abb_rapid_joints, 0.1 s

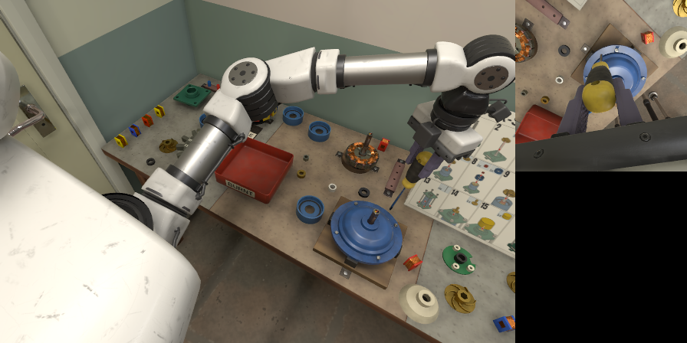R joints -3 110 82 75 72 103 -36, 699 -342 1046, -1 1 -100, -63 -78 0, 30. Torso joints 572. Base. Camera 199 -266 1499, 54 34 -77, 53 -85 -1
MoveAbsJ [-3.3,110.0,81.8,74.9,72.1,103.2,-36.4], vmax, fine, tool0;
g_MoveTo 29.9;
Set_torso [572.3];
Set_base [0.0,0.0,0.0];

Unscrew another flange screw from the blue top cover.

MoveAbsJ [-5.9,108.2,79.1,76.4,74.0,105.0,-6.6], vmax, fine, tool0;
g_MoveTo 20.3;
Set_base [0.1,0.2,0.0];
